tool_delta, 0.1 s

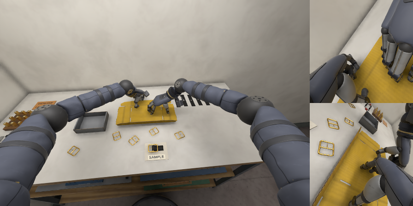R 29 567 474, 0 100 2, -100 0 0, 92, tips 14 -4 125, 22 97 127, 4 108 124, -13 102 122, -28 101 104. L -95 570 548, -2 100 -6, -35 -7 -93, 35, tips 16 -13 109, 15 -83 111, 7 -43 75, -10 -40 66, -22 -39 60. Base. Head 0 46. Camera 582, 0 72 70, 100 0 0

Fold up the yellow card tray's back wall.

R501493529504502500485t502521502i498493501m499492502r500500500l500499500 L502503499499500500485t500500500i501510498m500500500r500500500l500500500 B500500500
